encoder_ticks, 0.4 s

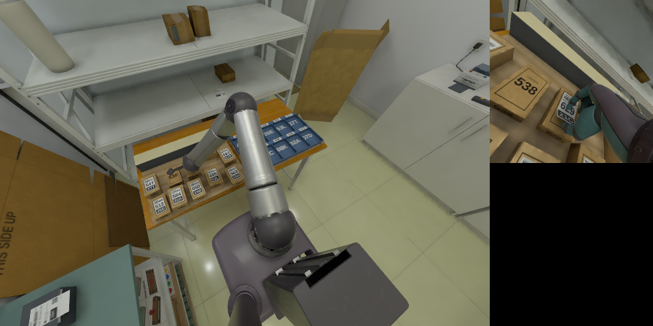R joints 12 68 39 101 47 -41 -62, 592 153 823, 6 0 -100, 100 2 6, 15, tips 14 23 124, 21 63 125, 7 43 74, -9 41 66, -22 39 59. Torso joints 745. Base. Camera 6 120 1619, 49 -27 -83, -47 -88 0
2190,2817,2496,3192,2588,1585,1338,15,14,23,124,21,63,125,7,43,74,-9,41,66,-22,39,59,745,0,0,2048

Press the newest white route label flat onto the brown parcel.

2158,2803,2466,3097,2921,1684,1049,15,14,23,125,20,63,125,7,44,74,-9,41,65,-21,39,59,746,0,0,2048
